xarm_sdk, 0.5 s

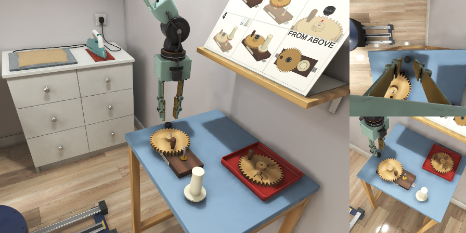R 887 -217 72, 0 0 -100, 99 -16 0, 44. Camera 448 -948 594, 46 71 -53, 86 -50 6
arm.set_servo_cartesian([887.4, -217.1, 72.0, -179.7, 0.0, 80.9])
arm.set_gripper_position(211)

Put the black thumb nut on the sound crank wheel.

arm.set_servo_cartesian([886.6, -218.1, 46.0, -180.0, 0.1, 90.3])
arm.set_gripper_position(192)
